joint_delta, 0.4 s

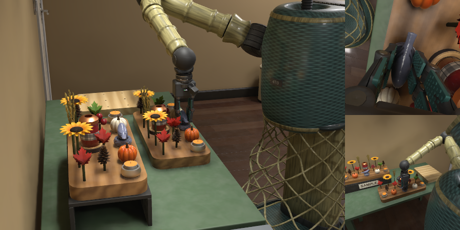R joints 122 47 54 131 -81 -68 10, 544 -160 94, -1 0 -100, 91 -42 0, 30. Torso joints 554. Camera 1636 1153 746, -58 -73 -35, -78 62 0

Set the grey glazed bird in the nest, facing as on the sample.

R488501502500488501504494
